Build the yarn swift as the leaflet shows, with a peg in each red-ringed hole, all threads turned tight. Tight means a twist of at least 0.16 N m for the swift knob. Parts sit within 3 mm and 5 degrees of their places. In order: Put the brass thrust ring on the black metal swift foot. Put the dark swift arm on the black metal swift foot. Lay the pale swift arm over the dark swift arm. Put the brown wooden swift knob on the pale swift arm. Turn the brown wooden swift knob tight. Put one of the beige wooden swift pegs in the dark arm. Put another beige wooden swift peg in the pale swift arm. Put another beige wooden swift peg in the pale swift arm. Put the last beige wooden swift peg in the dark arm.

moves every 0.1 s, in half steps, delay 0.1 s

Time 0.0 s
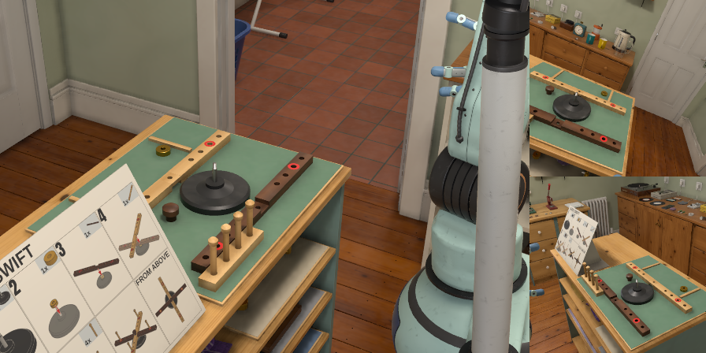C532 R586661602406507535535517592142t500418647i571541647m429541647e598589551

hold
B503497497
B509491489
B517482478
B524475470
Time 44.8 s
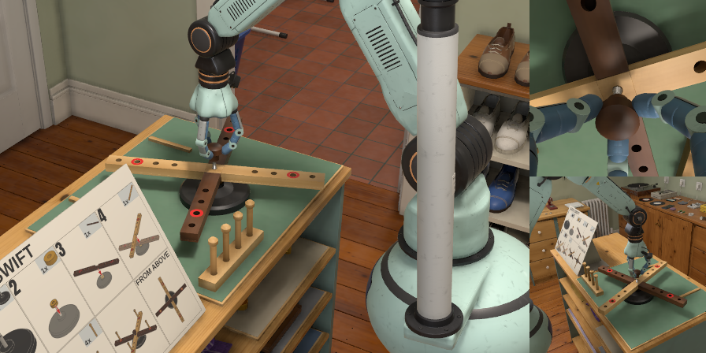C532 R479722623500600500557500418027t500478646i519510646m482511645e533604582

R502514501
R500514500
R500514500
hold
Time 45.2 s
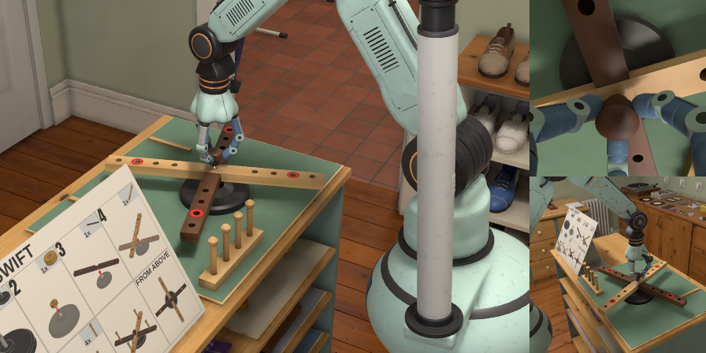C532 R479725623500600500557500418027t500478646i519511646m482510645e532605583

hold
R500504500
hold
R500502500500508500500
R500504500500546500500
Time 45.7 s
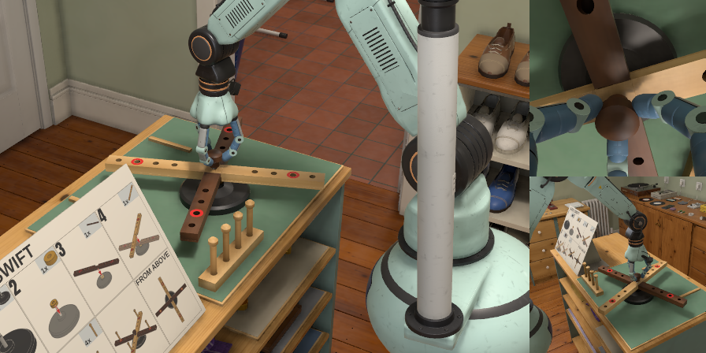C532 R479725623500600500555500416027t500478645i519510646m482510645e532605583

R502504501500586500500
R502504501499604502500
R502504501497608501500
R502504501497610501500
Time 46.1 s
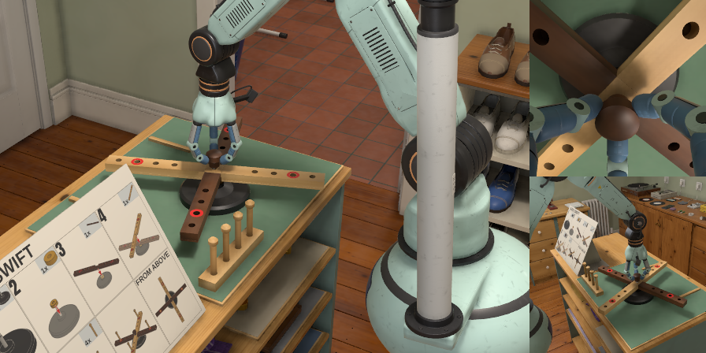C532 R479726623500600500497500400027t500478645i519510646m481510645e532605583

R500504500498610499500i476483484
R500504500498608499500
R502504501497610501500
R502504501497608501500
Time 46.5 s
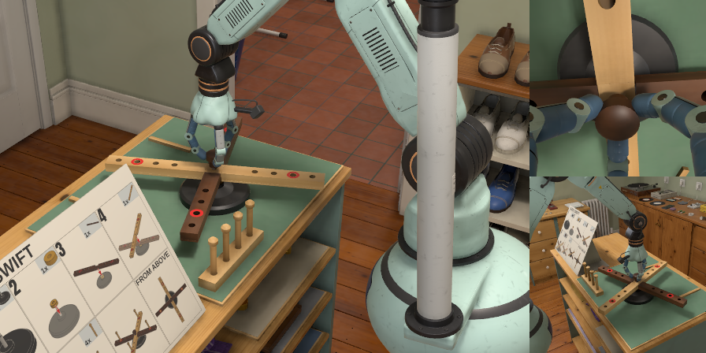C532 R479726623500600500419500441027t500478645i519510646m482511645e532605583

R502504501498610499500
R503504499498610499500
R501504498499608502500
R501504498499608502500
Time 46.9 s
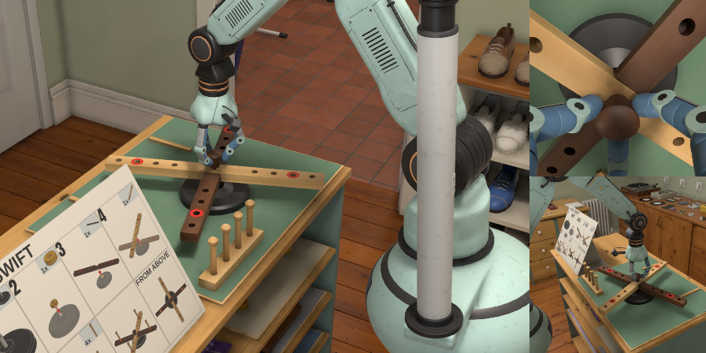C532 R479726623500600500402500520027t500478645i519510646m482511645e532605583

R500504500497608501500
R500504500497610501500
R501504498498612499500
R501504498498610499500
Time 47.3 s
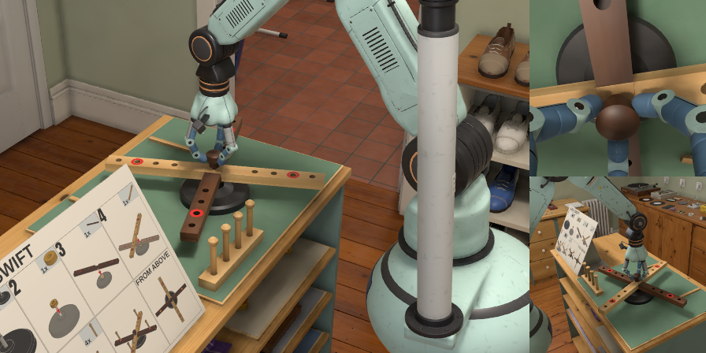C532 R479726623500600500447500585027t500478645i519510646m482511645e532605583

R500504500499608502500
R500504500499608502500
R500504500497610501500
R500504500497610501500t501520490m522485487
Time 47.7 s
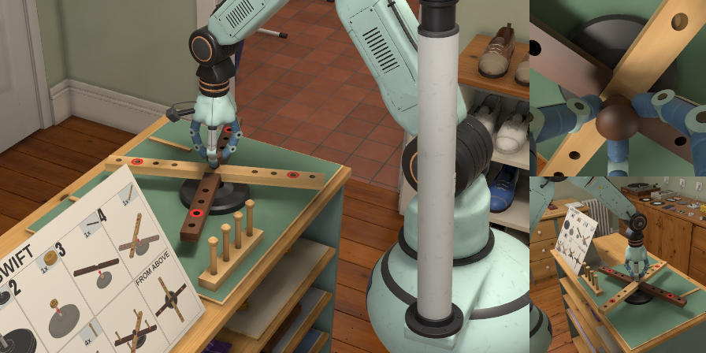C532 R479726623500600500526500597027t500478645i519510646m482511645e532605583

R500504500500608500500
R500504500500608500500
R500504500497608501500
R500504500497610501500
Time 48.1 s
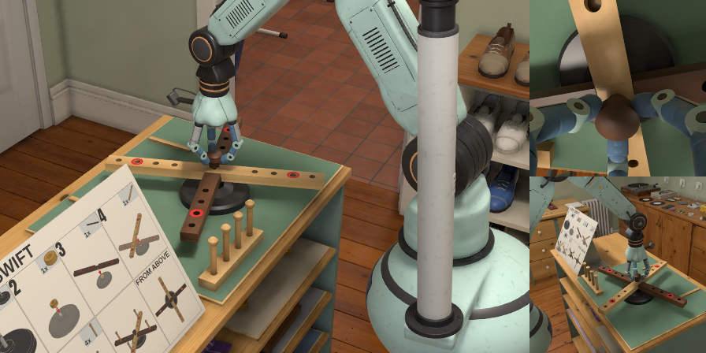C532 R479726623500600500582500557027t500478645i519510646m482510645e532605583

R500504500500610500500
R500504500500608500500
R500504500497604501500
R499504502497564501500
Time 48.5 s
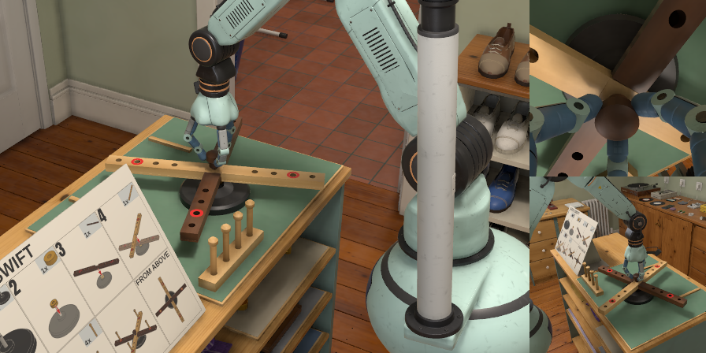C532 R479726623500600500596500471027t500478645i519510646m482510645e532605583

R499504502500524500500
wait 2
Rt501516493i481488489m516489491
Rt500506498i493496497m506496498
Rt500499500i501500500m499500500
Rt500497500i503501500m498501500
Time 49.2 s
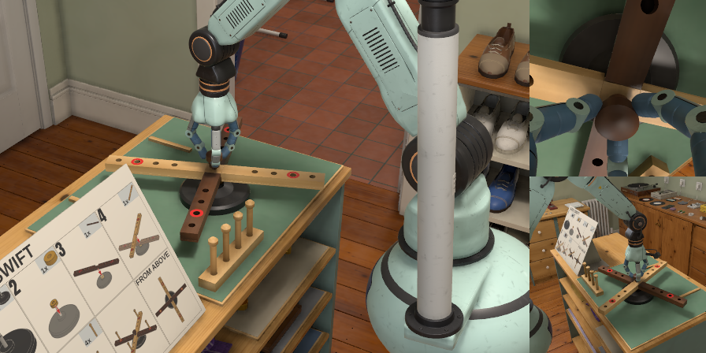C532 R479726623500600500592500461029t500477646i520510646m481511646e532605583

Rt500496500i503502500m497502500
hold
Rt500499500
Ri502501500m498501500
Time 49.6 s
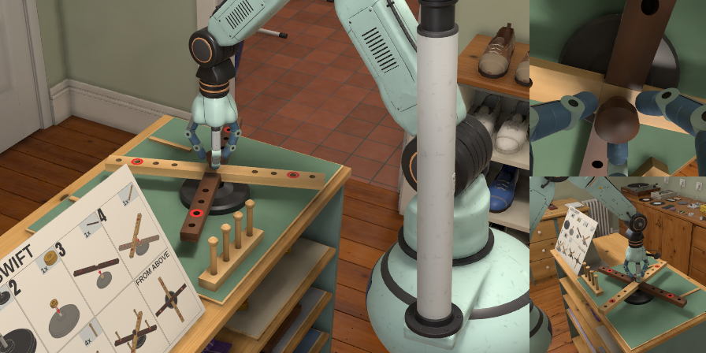C532 R479726623500600500592500461036t500473646i523512646m478513646e531605583

R500498500500492500500t500499500i502502500m497501500
R500498500500454500500t500498501m497502501
R500500500501414498500
R500500500503396499500i501501501
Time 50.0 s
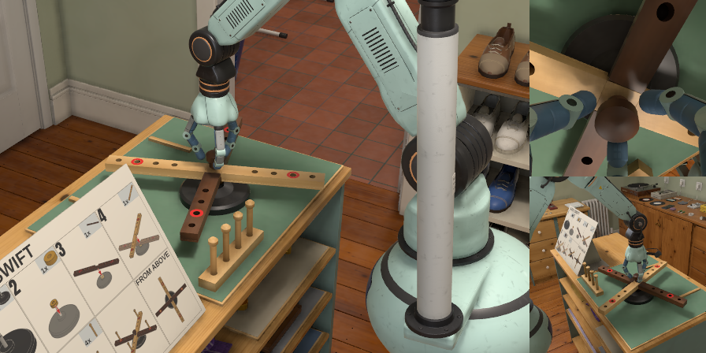C532 R479726623500600500599500484041t500472646i525514646m475514646e532605583

R500500500502392501500
R500500500500390500500
R500500500500392500500
R500500500502392501500
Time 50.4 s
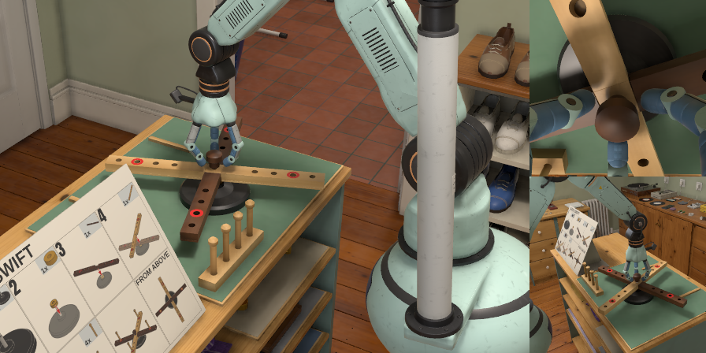C532 R479726623500600500572500569043t500471647i526515647m475515647e532605583

R500498500503392499500
R500498500503390499500
R500500500500392500500
R500500500500392500500
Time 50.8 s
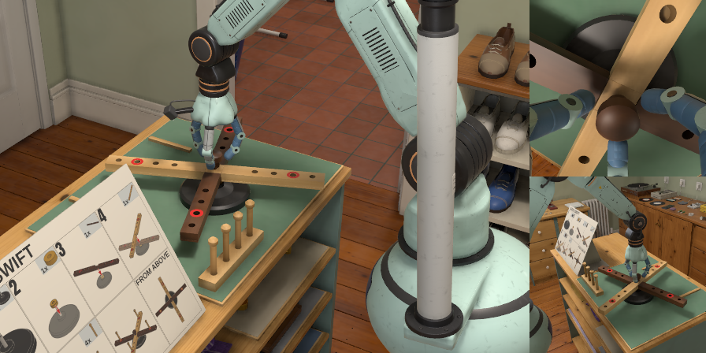C532 R479726623500600500509500600043t500471647i526515647m475515647e532605583

R500500500503390499500
R500500500503390499500
R500500500500392500500
R500498500500392500500
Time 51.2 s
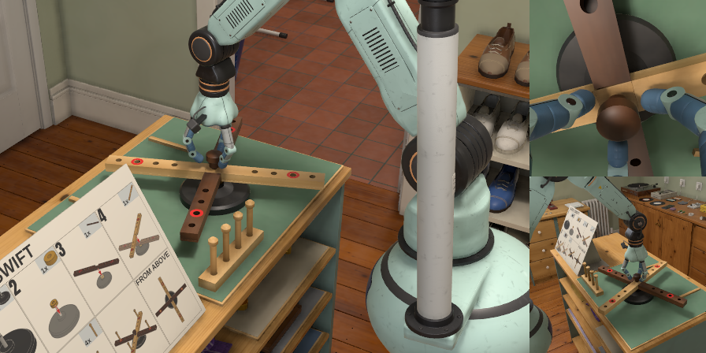C532 R479726623500600500425500566043t500471647i526515647m475515647e532605583

R500498500503392499500
R500500500503390499500
R500500500501390498500
R500500500501390498500
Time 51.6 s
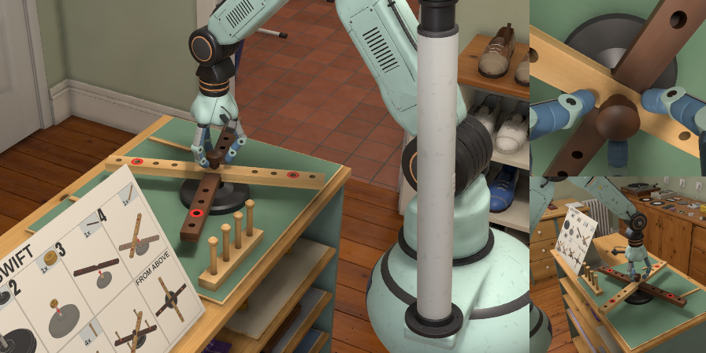C532 R479726623500600500401500490043t500471647i526515647m475515647e532605583

R500500500502390501500
R500500500502392501500
R500498500503392499500
R500500500501390498500
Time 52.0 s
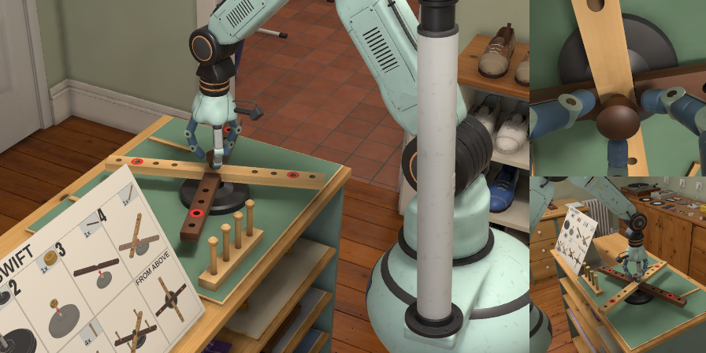C532 R479725623500600500440500420043t500471647i526515647m475515647e532605583

R500500500501392498500
R500500500502392501500
R501498498502390501500
R500498500503390499500
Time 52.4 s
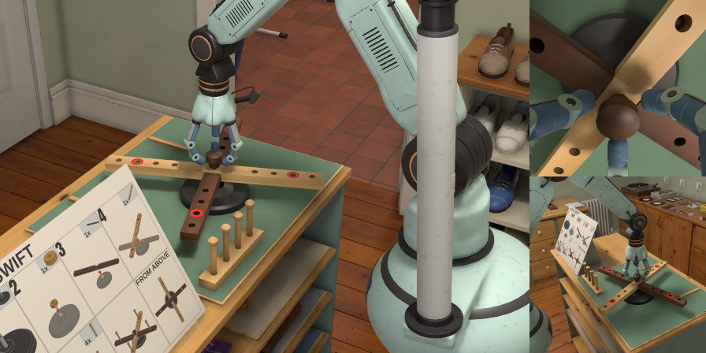C532 R479725623500600500508500400043t500471647i526515647m475515647e532605583

R500500500501398498500
R500500500500438500500
R500500500500478500500
R500500500500496500500
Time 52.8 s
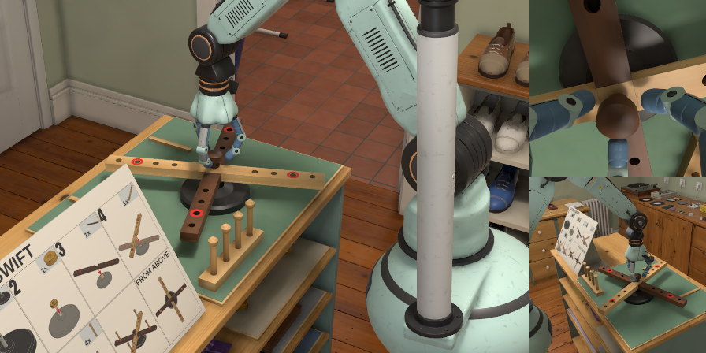C532 R479725623500600500563500422043t500471647i526515647m475515647e532605583

Rt500506500i494497500m505497500
Rt500503499i497498499m503498499
Rt500510497i488493495m512493496
Rt500505500i495497500m504498500
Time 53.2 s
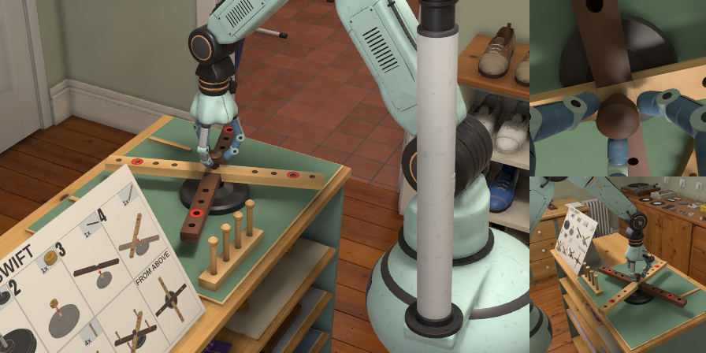C532 R479725623500600500563500422031t500476646i520512646m480512646e532605583

Rt500499501i501501501m499501501
Rt500507497i491495496m509494496
Rt500516492i480488488m520488488
Rt500521489i474485483m526485483
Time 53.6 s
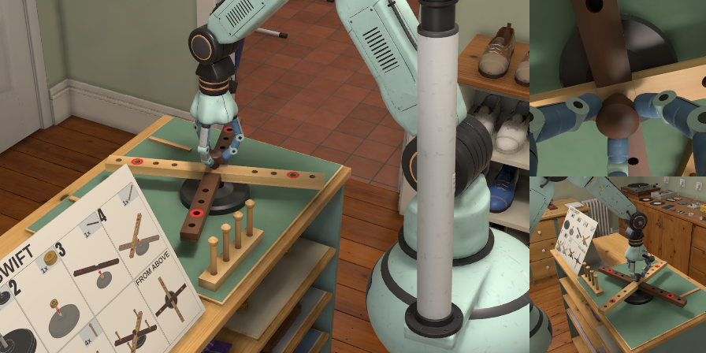C532 R479725623500600500563500422028t500478646i519511645m481511645e532605583

R500500500500508500500i476486485m525486485
R500498500500546500500t500519490
R500498500500586500500m524485485
R500498500499606502500
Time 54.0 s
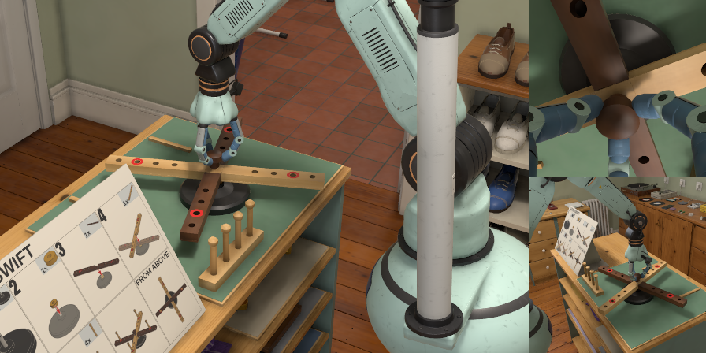C532 R479725623500600500543500410027t500478645i519510645m482512645e532605583

R500498500497610501500
R500498500497608501500
R500498500498608499500
R500498500498610499500
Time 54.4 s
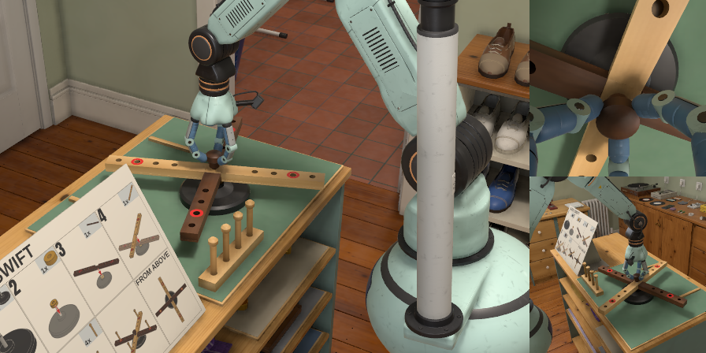C532 R479725623500600500454500411027t500478645i519510645m482512645e532605583

R500498500499610502500
R500500500499610502500
R500500500497610501500
R500498500497610501500i475487485m523484485
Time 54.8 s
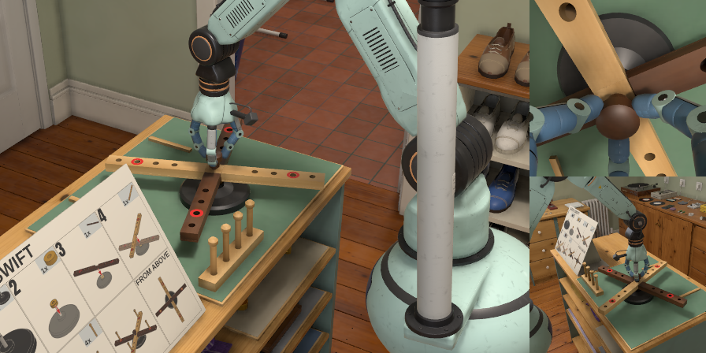C532 R479725623500600500403500475027t500478645i519510645m482512645e532605583

R500498500498610499500
R500500500498608499500
R500500500499610502500
R502498501499610502500
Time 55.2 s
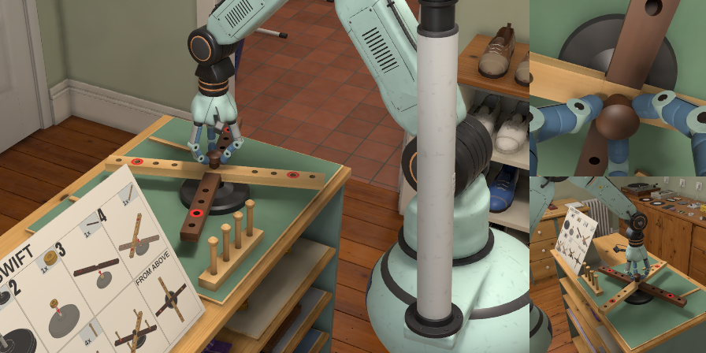C532 R479726623500600500411500545027t500478645i519511645m481511645e532605583

R500498500497608501500
R500500500497610501500
R500500500500610500500
R500498500500608500500
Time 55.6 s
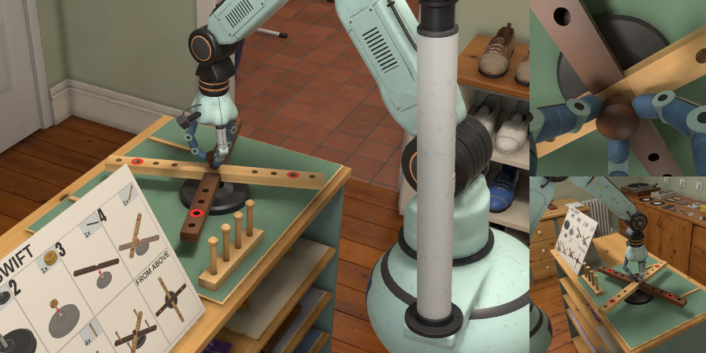C532 R479726623500600500483500598027t500478645i519511645m481511645e532605583

R502498501499610502500
R502500501499610502500
R500500500497610501500
R500498500497608501500
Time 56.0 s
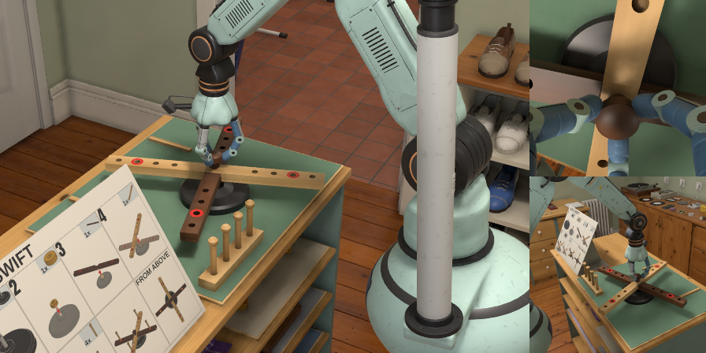C532 R479726623500600500561500579027t500478645i519510645m482511645e532605583

R500498500500610500500
R500500500500610500500
R500500500499610502500t500519491i475488485m523484485
R500498500499608502500
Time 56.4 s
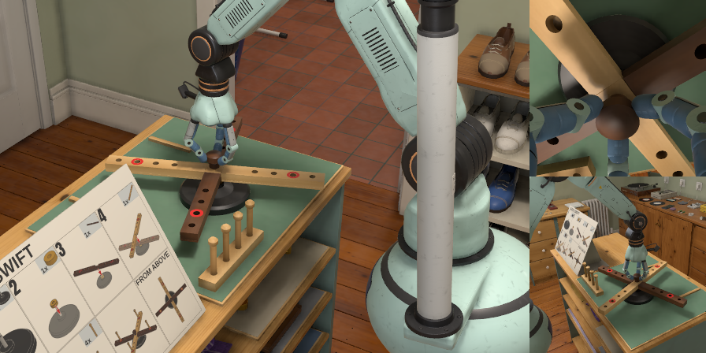C532 R479726623500600500598500519027t500478645i519510645m481511645e532605583

R500498500498602499500
R500500500498564499500
hold
hold
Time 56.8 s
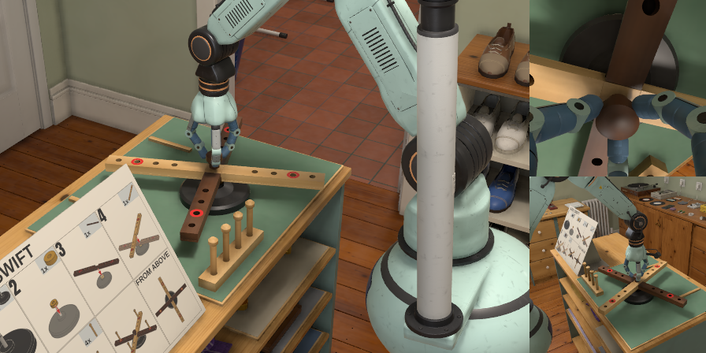C532 R479726623500600500592500461027t500478645i518511645m481511645e532605583

hold
Rt500510496i487494494m512491494
Rt500499500i499500500m501500500
Rt500498500i502501500m498501500
Rt500496500i503502500m497502500
hold
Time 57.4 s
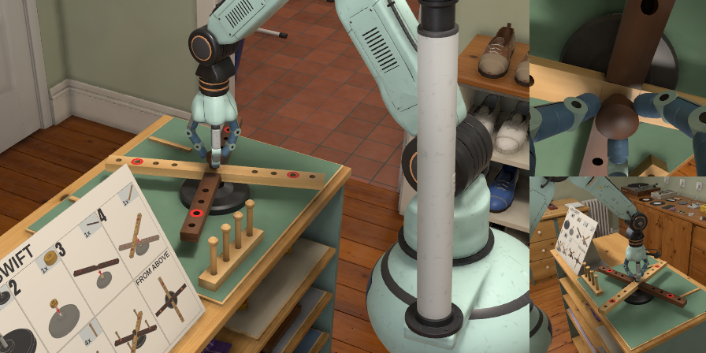C532 R479726623500600500592500461033t500475646i521512645m479512646e532605583

Rt500499500
Rt500499500i502501500m498501500
Rt500498501i503501501m498501501
R500500500502476501500i503502501m498501501
R500500500502432501500t500498501m498501501
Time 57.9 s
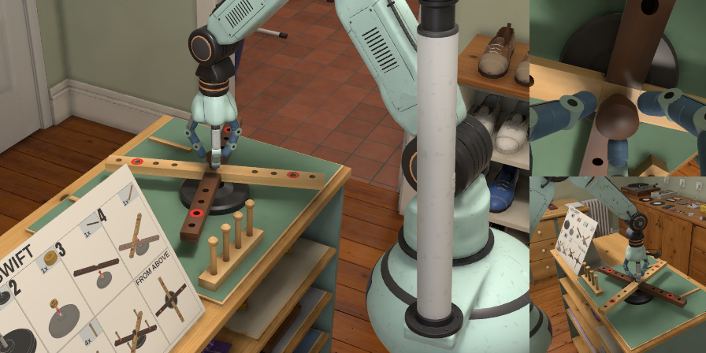C532 R479726623500600500595500468040t500472646i524514646m476514646e532605583

R500498500502402501500
R500500500501394498500
R500500500501390498500
R500500500502390501500
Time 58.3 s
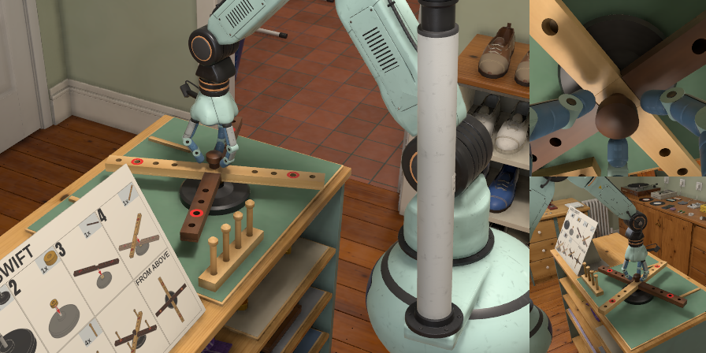C532 R479726623500600500594500534042t500471647i525515646m475515647e532605583

R500500500502392501500
R500500500503392499500
R500500500501390498500
R500500500500390500500
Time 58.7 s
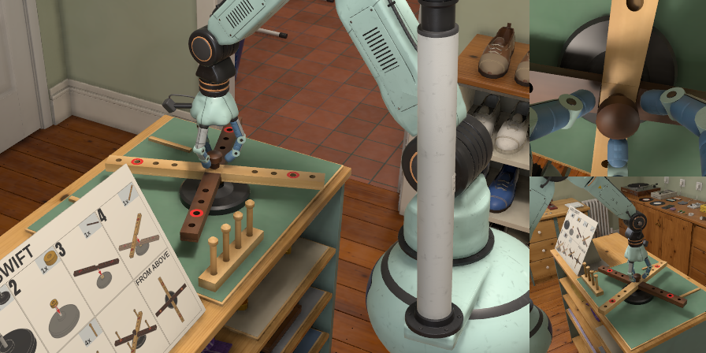C532 R479726623500600501539499592042t500471647i525515646m475515647e532605583

R500500500500390500500
R500500500502390501500
R500500500503392499500
R500500500503392499500
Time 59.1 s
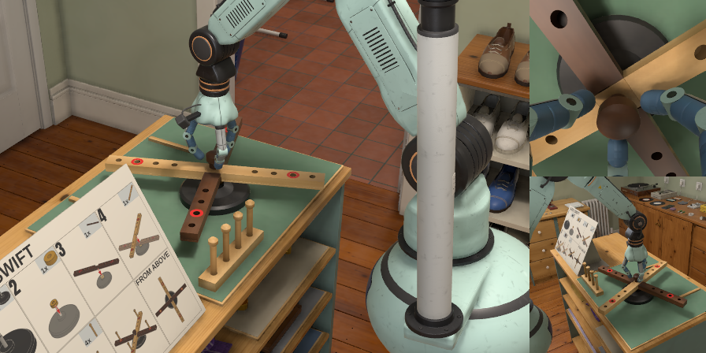C532 R479726623500600500449500586042t500471647i525515646m475515647e532605583

R500500500500392500500
R500500500500392500500
R500500500503392499500
R500500500503390499500
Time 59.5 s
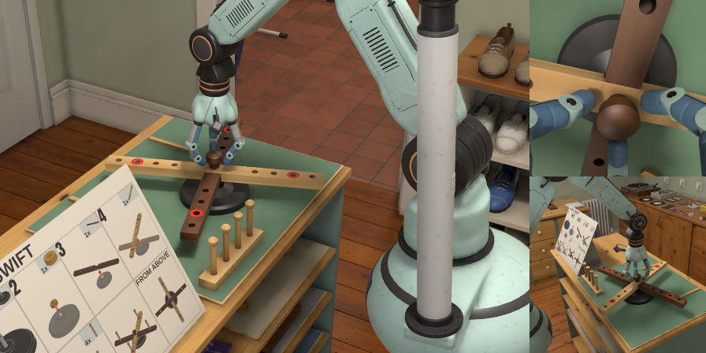C532 R479726623500600500405500531042t500471647i525515646m475515647e532605583

R500500500501390498500
R499500502501390498500
R500500500502392501500
R501500498502392501500
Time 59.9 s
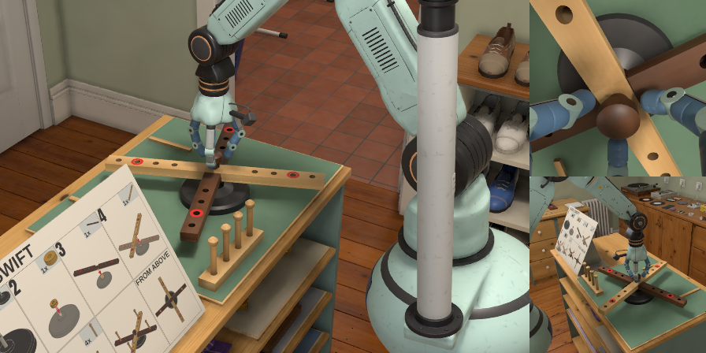C532 R479726623500600500413500450042t500471647i525515646m475515647e532605583

R500500500503392499500
R499500502503392499500
R500500500500392500500
R500500500500392500500
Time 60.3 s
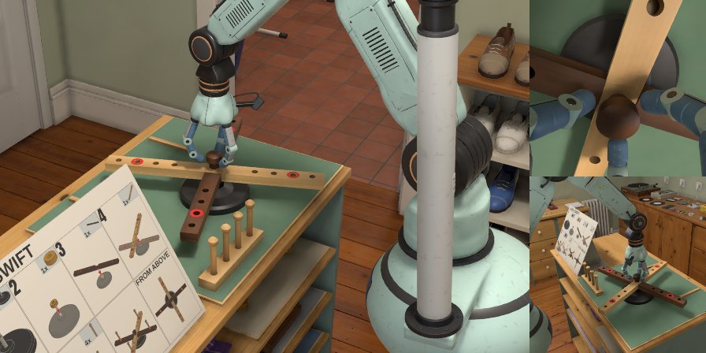C532 R479726623500600500488500401042t500471647i525515646m475515647e532605583

R500500500503390499500
R500500500503390499500
R500500500500416500500
R500500500500460500500
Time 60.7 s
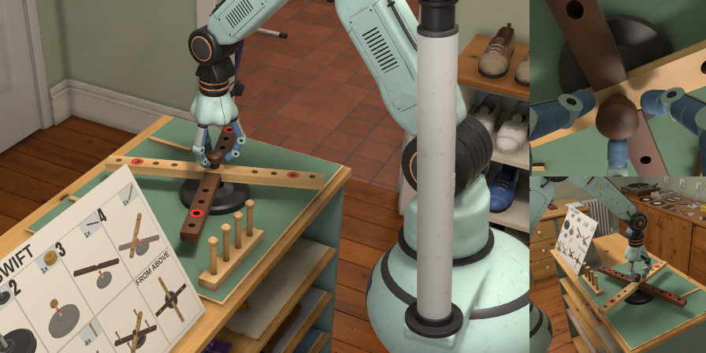C532 R479726623500600500559500419042t500471647i525515646m475515647e532605583

hold
hold
Rt500511500i491494500m509494500
Rt500506498i494496498m507496498
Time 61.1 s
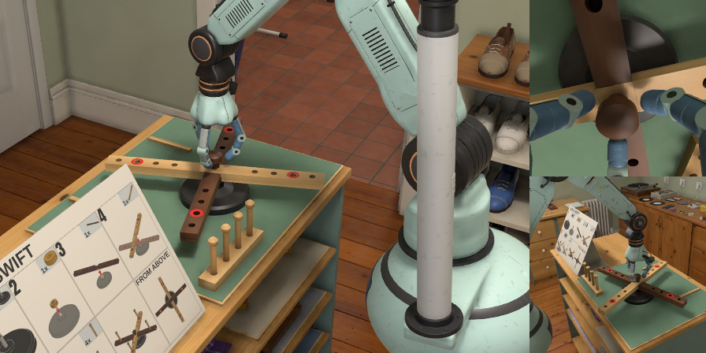C532 R479726623500600500563500422038t500474647i523514647m476513647e532605583

Rt500504500i497498500m503498500
Rt500505498i496498498m505497498
Rt500514495i485492494m515491493
Rt500521490i476486486m525486485
R500500500500524500500t500523488i473484483m528484482
R501498498500568500500i474485484
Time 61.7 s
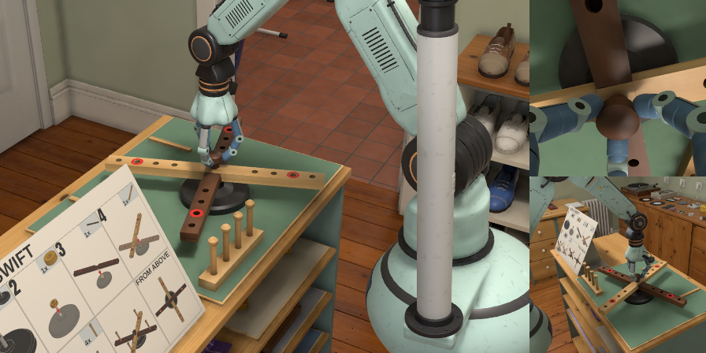C532 R479726623500600500561500421028t500479646i519511646m481511646e532605583

R501498498499600502500t500522489m526484483
R502498501497608501500
R502498501497608501500
R500498500498610499500
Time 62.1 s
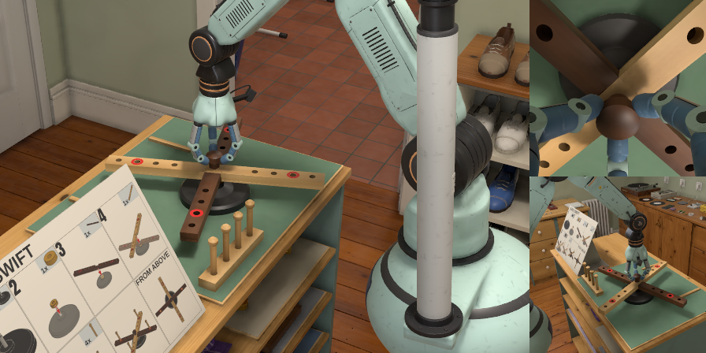C532 R479726623500600500493500400027t500479646i519511646m481511646e532605583

R501498498498610499500
R501498498499610502500
R500498500499610502500
R500498500497610501500
